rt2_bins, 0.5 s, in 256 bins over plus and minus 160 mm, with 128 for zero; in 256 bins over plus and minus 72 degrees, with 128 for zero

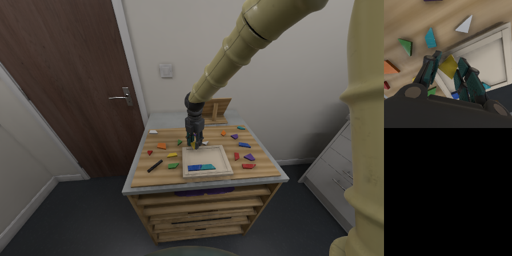R 646 -7 79, 1 -1 -100, -60 -80 0, 39. Base. Camera 138 1 531, 82 1 -58, 1 -100 0

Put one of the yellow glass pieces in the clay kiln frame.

0 112 143 118 128 128 99 188 128 128 128
